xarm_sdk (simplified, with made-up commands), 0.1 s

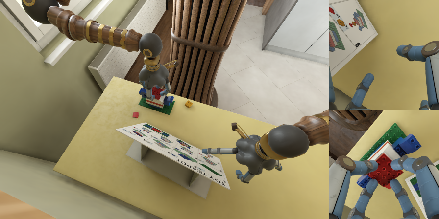R 385 -107 829, 0 0 -100, 100 0 0, 44, tips 0 -31 179, 33 0 179, 0 33 179, -33 0 179. L 578 340 827, 0 0 -100, -99 -13 0, 76, tips 0 48 179, 145 0 159, 0 -48 178, -146 0 158. Base. Camera 785 94 1493, -43 -16 -89, -35 94 0
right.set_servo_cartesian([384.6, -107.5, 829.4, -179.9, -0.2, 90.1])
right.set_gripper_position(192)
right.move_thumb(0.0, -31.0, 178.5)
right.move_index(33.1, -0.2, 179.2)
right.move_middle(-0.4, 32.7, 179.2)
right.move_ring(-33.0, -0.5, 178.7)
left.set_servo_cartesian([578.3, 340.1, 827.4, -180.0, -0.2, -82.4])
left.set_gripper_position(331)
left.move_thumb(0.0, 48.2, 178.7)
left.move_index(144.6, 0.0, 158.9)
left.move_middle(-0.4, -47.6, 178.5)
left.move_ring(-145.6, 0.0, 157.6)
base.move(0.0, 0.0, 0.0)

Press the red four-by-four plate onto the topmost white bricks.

right.set_servo_cartesian([383.1, -106.5, 827.9, -179.8, -0.2, 90.1])
right.set_gripper_position(127)
right.move_thumb(0.0, -25.9, 176.5)
right.move_index(24.2, 0.4, 175.3)
right.move_middle(-0.1, 23.8, 175.5)
right.move_ring(-24.7, -0.4, 175.2)
left.set_servo_cartesian([578.5, 340.1, 827.4, -180.0, -0.2, -82.4])
left.set_gripper_position(330)
left.move_thumb(0.0, 47.7, 177.8)
left.move_index(146.3, 0.0, 157.3)
left.move_middle(-0.4, -47.7, 178.4)
left.move_ring(-145.5, 0.0, 157.8)
base.move(-0.1, -0.1, 0.0)
